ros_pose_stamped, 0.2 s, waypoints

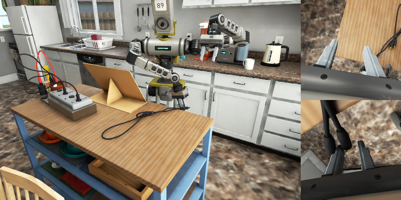R 319 192 888, 7 34 -94, -52 -79 -32, 28. L 460 317 1245, 54 -13 -83, -24 -97 0, 50. Base. Camera 1483 342 1471, -87 -28 -41, -30 95 -3
right_pose: {position: {x: 0.3187, y: 0.1917, z: 0.8883}, orientation: {x: -0.947, y: 0.270, z: 0.011, w: 0.174}}
right_gripper: {position: 0.0276}
left_pose: {position: {x: 0.4597, y: 0.3170, z: 1.2453}, orientation: {x: 0.949, y: -0.117, z: 0.290, w: 0.033}}
left_gripper: {position: 0.0497}
base: {forward: 0.0000, left: 0.0000, turn_left: 0.000}

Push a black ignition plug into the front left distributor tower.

right_pose: {position: {x: 0.3250, y: 0.1883, z: 0.8864}, orientation: {x: -0.947, y: 0.271, z: 0.011, w: 0.174}}
left_pose: {position: {x: 0.4597, y: 0.3170, z: 1.2452}, orientation: {x: 0.949, y: -0.117, z: 0.289, w: 0.033}}
base: {forward: -0.0001, left: 0.0000, turn_left: 0.000}
